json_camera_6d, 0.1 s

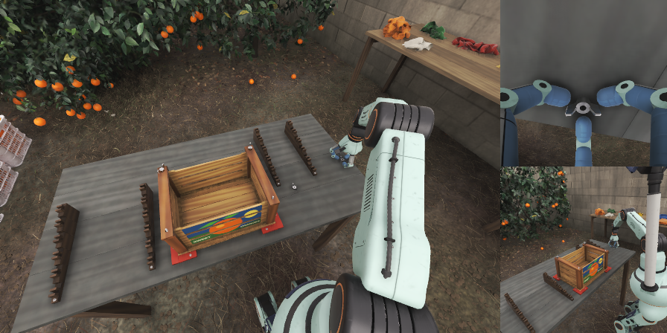R 440 -28 938, 0 62 79, -6 -79 62, 32, tips 0 -24 133, 21 12 133, -21 12 133. Base. Head -18 52. Camera 721, 0 -62 -79
{"arm": {"position": [0.440, -0.028, 0.938], "rotation": [-0.998, 0.051, -0.035, -0.062, -0.786, 0.615], "gripper": 0.032, "thumb": [0.000, -0.024, 0.133], "index": [0.021, 0.012, 0.133], "middle": [-0.021, 0.012, 0.133]}, "base": [0.000, 0.000, 0.000], "head": [-0.322, 0.905]}

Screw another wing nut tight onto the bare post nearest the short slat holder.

{"arm": {"position": [0.440, -0.028, 0.938], "rotation": [-0.998, 0.051, -0.035, -0.062, -0.786, 0.615], "gripper": 0.021, "thumb": [0.000, -0.018, 0.133], "index": [0.017, 0.009, 0.133], "middle": [-0.016, 0.009, 0.133]}, "base": [0.000, 0.000, 0.000], "head": [-0.321, 0.905]}
